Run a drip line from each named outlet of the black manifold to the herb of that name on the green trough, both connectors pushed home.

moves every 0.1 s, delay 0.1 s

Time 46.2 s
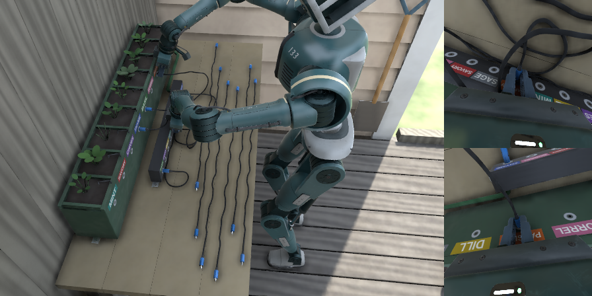C551 R434757559469595503491500400011e513684595 L454784506482595523490522403012e489698431

hold
hold
hold
R501500501500500499514 L502500500500500500514
hold
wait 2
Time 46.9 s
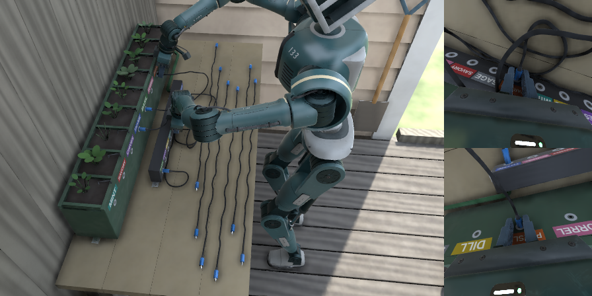C551 R435757559470595503491500400025e514684595 L454784506481595524490522403021e489698431

R500499499 L500499500
R501497500 L501497499500500501500
R505492501500501501500 L504492498500499503500
R510486503500503501500 L507486495500498506500
R519483508500506500500 L511482493500494506500
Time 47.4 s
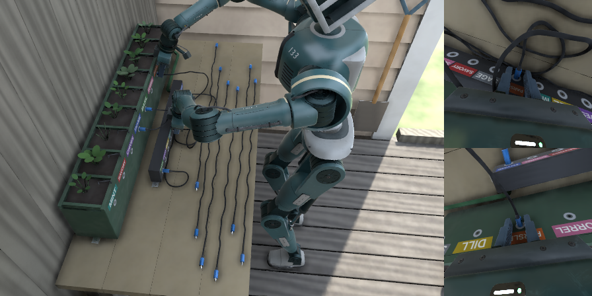C551 R435755559470595503490500400025e514683596 L455783506479595524490522403026e489697429

R527483516500511500500 L515481490499490505500
R532488524500515500500 L518483488498486504500
R534495530500517500500 L518485487498483502500
R532502536500518500500 L517488485498481500500
R528509540500519499500 L515492483498481499500
